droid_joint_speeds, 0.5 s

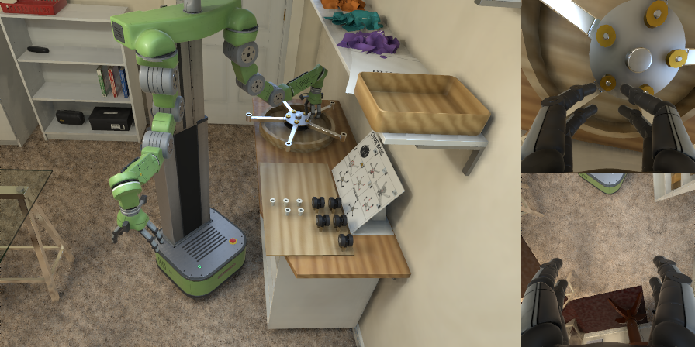R joints 52 -21 79 53 124 142 41, 326 -511 975, 0 0 -100, 86 52 0, 126, tips 18 -74 147, 18 74 147, -18 74 147, -18 -74 147. L joints 80 21 20 63 133 130 23, 170 693 898, 1 0 -100, -86 51 0, 33, tips 18 24 146, 18 -24 146, -18 -24 146, -18 24 146. Torso joints 787. Base. Camera 1109 -855 1978, -48 59 -65, 73 68 7

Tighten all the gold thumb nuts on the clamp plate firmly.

[0.00, 0.00, 0.00, 0.00, 0.00, 0.00, 0.00, 0.00, 0.000, 0.000, 0.000, 0.000, 0.000, 0.000, 0.000, 0.000, 0.000, 0.000, 0.000, 0.000, -0.01, -0.02, 0.01, 0.02, -0.01, 0.00, 0.00, 0.74, 0.000, 0.000, 0.000, 0.000, 0.000, 0.000, 0.000, 0.000, 0.000, 0.000, 0.000, 0.000, 0.000, 0.000, 0.000, 0.000]
